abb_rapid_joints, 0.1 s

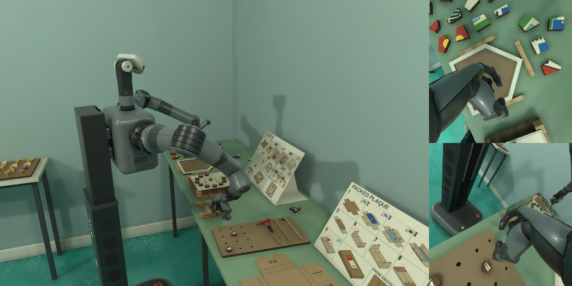R joints 19 106 -52 126 132 -49 -98, 319 -329 85, 2 0 -100, -18 98 -1, 15, tips 17 25 108, 26 68 109, 6 44 75, -13 40 67. L joints 71 77 -94 90 102 -53 111, 601 355 108, 8 -71 -70, -8 -71 70, 14, tips 17 -25 107, 26 -68 109, 6 -44 74, -13 -40 67. Torso joints 706. Base. Camera -291 -1381 830, 46 83 -32, 87 -49 -2
T_ROB_R: MoveAbsJ [19.3,106.3,-51.6,126.1,131.5,-48.6,-97.9], vmax, fine, tool0;
T_ROB_R: g_MoveTo 14.6;
T_ROB_R: Set_thumb [17.5,24.8,107.9];
T_ROB_R: Set_index [25.9,68.0,109.3];
T_ROB_R: Set_middle [5.6,43.9,75.0];
T_ROB_R: Set_ring [-13.1,40.4,66.5];
T_ROB_L: MoveAbsJ [71.5,77.1,-93.9,89.6,102.5,-52.8,111.1], vmax, fine, tool0;
T_ROB_L: g_MoveTo 14.4;
T_ROB_L: Set_thumb [17.0,-25.0,107.3];
T_ROB_L: Set_index [25.9,-67.7,108.5];
T_ROB_L: Set_middle [5.6,-44.1,74.4];
T_ROB_L: Set_ring [-13.1,-40.2,66.8];
Set_torso [706.2];
Set_base [0.0,0.0,0.0];

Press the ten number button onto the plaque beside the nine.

T_ROB_R: MoveAbsJ [16.1,111.1,-53.5,118.7,141.8,-51.3,-111.3], vmax, fine, tool0;
T_ROB_R: Set_thumb [17.3,24.5,108.0];
T_ROB_R: Set_index [25.9,68.0,109.4];
T_ROB_R: Set_middle [5.6,44.0,74.7];
T_ROB_R: Set_ring [-13.1,40.5,67.0];
T_ROB_L: MoveAbsJ [71.5,77.1,-94.0,89.6,102.4,-52.8,111.3], vmax, fine, tool0;
T_ROB_L: g_MoveTo 14.1;
T_ROB_L: Set_thumb [16.9,-25.0,107.3];
T_ROB_L: Set_index [25.6,-67.0,108.5];
T_ROB_L: Set_middle [5.6,-44.2,74.0];
T_ROB_L: Set_ring [-13.1,-40.2,66.9];
Set_base [0.0,-0.2,0.0];
